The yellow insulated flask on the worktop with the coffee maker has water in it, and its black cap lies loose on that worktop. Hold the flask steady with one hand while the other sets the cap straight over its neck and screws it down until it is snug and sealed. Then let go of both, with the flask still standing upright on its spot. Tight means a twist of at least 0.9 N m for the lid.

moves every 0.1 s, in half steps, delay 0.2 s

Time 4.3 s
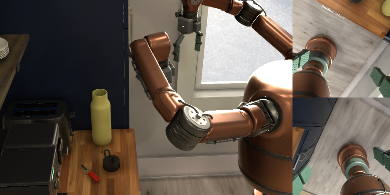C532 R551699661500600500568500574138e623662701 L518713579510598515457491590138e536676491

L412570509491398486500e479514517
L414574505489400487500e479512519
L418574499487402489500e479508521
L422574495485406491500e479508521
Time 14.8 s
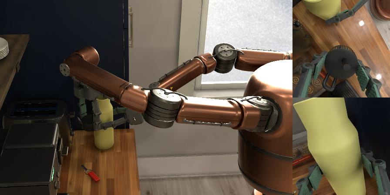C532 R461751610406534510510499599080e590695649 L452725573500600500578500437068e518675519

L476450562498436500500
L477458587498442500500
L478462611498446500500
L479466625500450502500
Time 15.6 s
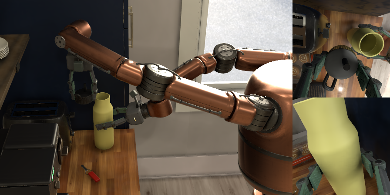C532 R461751610406534510510500599080e590695649 L444711603501600500600499499068e513670558

L493488547500482502500
L497492524
hold
hold
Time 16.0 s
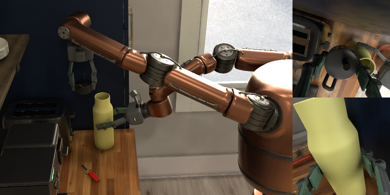C532 R461751609406534509510500600080e590695649 L443709613500600501599499512068e516671577

hold
hold
hold
L506500500
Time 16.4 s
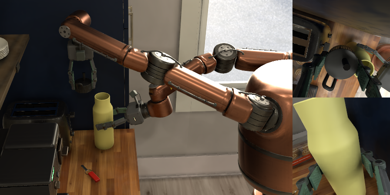C532 R461751610406534509510500600080e590695649 L443709613500600500599500512068e517671577

L516500497
L530502492
L545502489500500500500
L561504486
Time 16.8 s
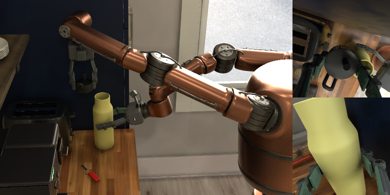C532 R461751610406534509510500600080e590695649 L444709613500600500599500512068e515670570

L573504484
L573508484
L565512486
L549516489
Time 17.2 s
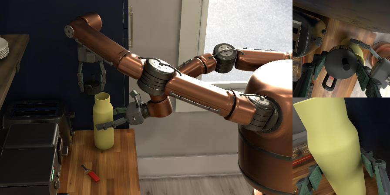C532 R461751609406534509510500600080e590695649 L455710610499600500599501512068e514668551

L534516494
L518514497
L508512500
hold
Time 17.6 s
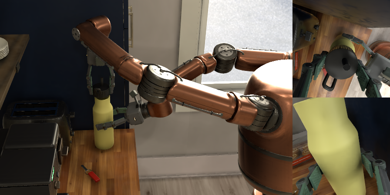C532 R461751609406534509510500600080e590695649 L461712609500600500599500512068e514669544

hold
hold
hold
L502500500
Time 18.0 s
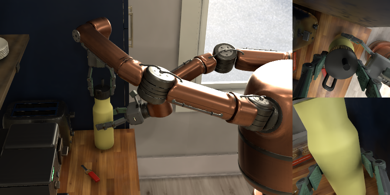C532 R461751609406534509510500600080e590695649 L462714609500600500599500512068e514669543

L502502500500502500500
L502506498
L502510498
L502512500
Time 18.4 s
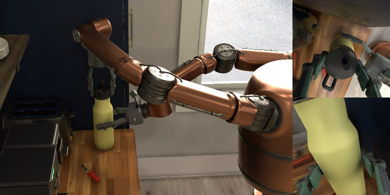C532 R461751609406534509510500600080e590695649 L462714609500600500599500512068e514669543

L502512500
L500512500
L500514500
L500514500
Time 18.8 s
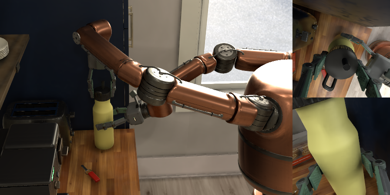C532 R461751610406534509510500600080e590695649 L462716609500600500599500511068e514670542

L502514500
L502514500
L502514500
L502512500
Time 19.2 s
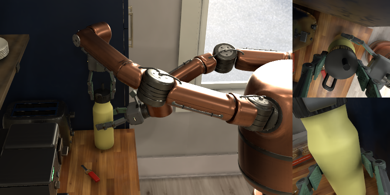C532 R461751609406534509510500600080e590695649 L462718609500600500599500511068e514671542

L502512500
L502512500
L500514498
L502514500
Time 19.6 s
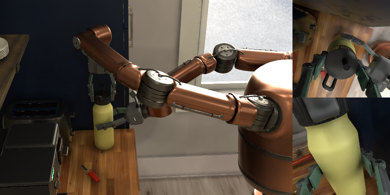C532 R461751610406534509510500600080e590695649 L462721609500600500599500511068e513672541

L502516500
L502520500
R500500500500500500500 L500500500
hold
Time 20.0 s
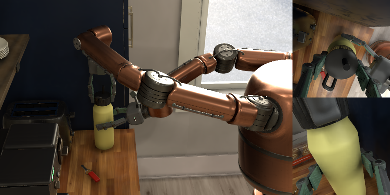C532 R461751609406533509510500600080e590695649 L462721609499600500599501511068e513672541

hold
hold
hold
hold
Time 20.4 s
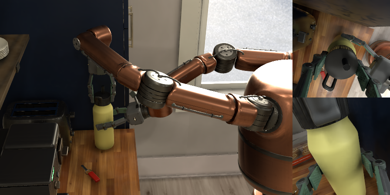C532 R461751609406534509510500600080e590695649 L462721609500600500599500511068e513672541

L502504500
L502508500
hold
hold
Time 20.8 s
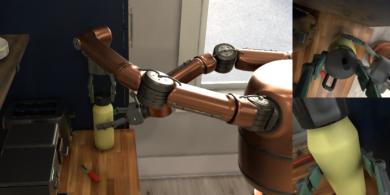C532 R461751609406534509510500600080e590695649 L462722609500600500599500511068e513672541

L500508500500504500500
L500506500500524498500
L502504500500552498500
L502504500500582498500
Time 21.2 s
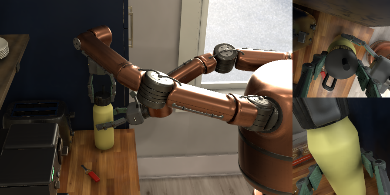C532 R461751609406534509510500600080e590695649 L462721609499600500599501510068e513672541

L502504500500600498500
L502504500500612498500
L502502500498616500500
L502502500498618500500
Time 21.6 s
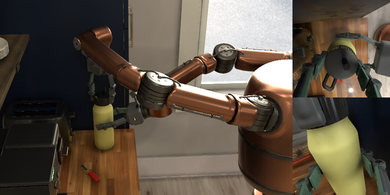C532 R461751609406534509510500600080e590695649 L462722609500600500591501459068e513673541

L502502500498616500500
L502504500498616500500
L502504500498616500500
L502504500498616500500
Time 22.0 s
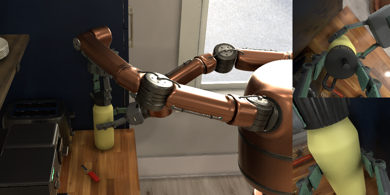C532 R461751609406534509510500600080e590695649 L462722609500600501546501411068e513674541

L502502500498616500500
L502502498498616500500
L502502498498618500500
L502504498498618502500
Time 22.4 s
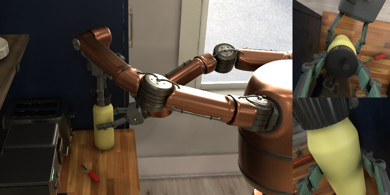C532 R461751609406533509510500600080e590695649 L462722609500600501489501401068e512675541

L502504498498618502500
L502504500498616502500
L500502500498616502500
L500502500498616502500
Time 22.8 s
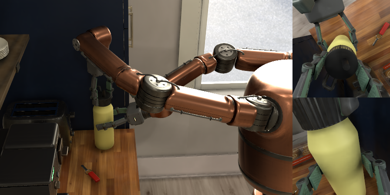C532 R461751609406533509510499600080e590695649 L462722609500600501423501436068e512676541

L500502498498616502500
L500504498500616502500
L500504498500616502500
L500502498500616502500
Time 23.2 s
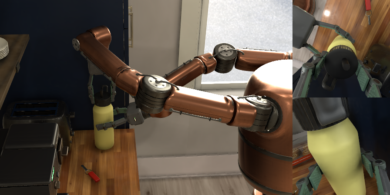C532 R461751609406533509510499600080e590695649 L462722609501600500400501497068e512677542

L500502500500616502500
L500504500500616502500
L500504500500616502500
L500502500500608502500
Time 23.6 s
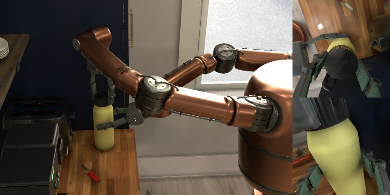C532 R461751609406533509510499600080e590695649 L462722609501600499420501560068e511678542

L500502500502594500500
L500502500502576500500
L500502500502562500500
L500504500502546500500
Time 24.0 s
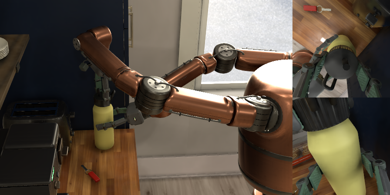C532 R461751609406534510510499599080e590695649 L462722609500600499464501593068e511679542

L500504500502534500500
L500502500502526500500
L500502500502524500500
L500504500502522500500
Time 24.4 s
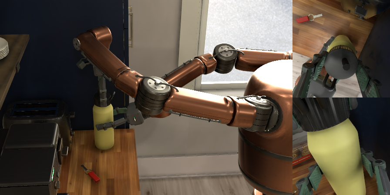C532 R461751609406534510511499599080e590695649 L462722609500600499486501599068e511679542

L500504500502522500500
L500502500502522500500
hold
hold
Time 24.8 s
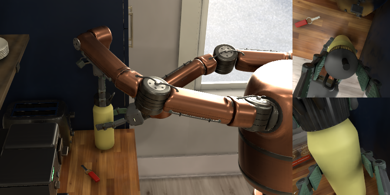C532 R461751609407534513513500599080e590696647 L462722609500600499494501600068e511679542

hold
hold
L498504500502510500527
hold
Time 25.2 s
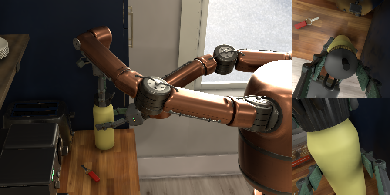C532 R461751609407534513514500599080e590696647 L462722609500600499496501600068e511679542

hold
hold
L502496500
hold
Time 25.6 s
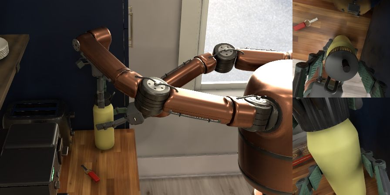C532 R461751610406534509510500600080e590695650 L462723609500600499499501600087e511679542

L502492502
L502484502
L502464500
R500500502 L500440500
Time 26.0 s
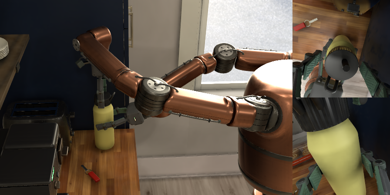C532 R461751609406534509510500600080e590695649 L462722609500600500500500600095e511679542

R498500506 L500416500
R495500512 L502400500
R491500521 L502398500e516444535
R486500531 L502406500e520444531
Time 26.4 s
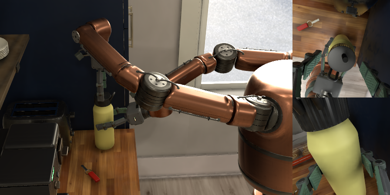C532 R461751609406534509510500600080e590695650 L462710609500600500500500600095e512674545

R486500535 L502428500e517452525
R486500537 L502452500e513468517
R488500531 L500474500
R489500525
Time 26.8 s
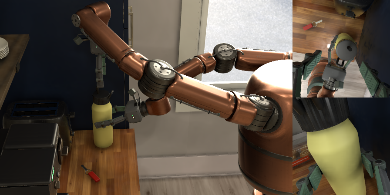C532 R459751613406534509510500600080e590696651 L462697608500600500500500600095e515667549

R493500516
hold
hold
R500500500500500500500
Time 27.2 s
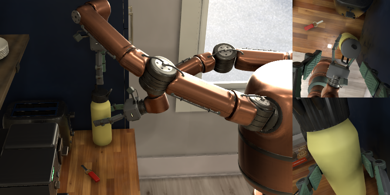C532 R458751616406534509509501600080e590697652 L462695608500600500500500600095e515665551

hold
L502500502
hold
hold
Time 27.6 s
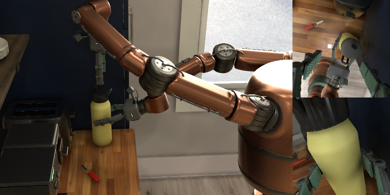C532 R458751616406534509509501600080e590696652 L462695609500600500500500600095e515665551

hold
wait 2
R500500500500500500525
hold
hold
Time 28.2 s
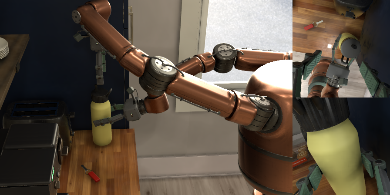C532 R458751616406534509509500600080e590697652 L462695609500600500500500600095e515665551

R502498500
hold
hold
hold
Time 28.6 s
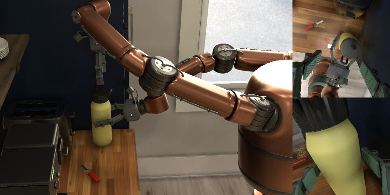C532 R458751616406534509509500600105e590697652 L462695608500600500500500600095e515665551

R504498502
R510494505
R524490505502500500500
R538484502
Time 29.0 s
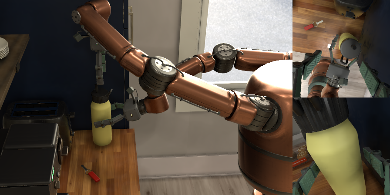C532 R458751616406534509509500600105e590696653 L462695608500600500500500600095e515665551

R558478495
R574472494
R586470493
R590466493
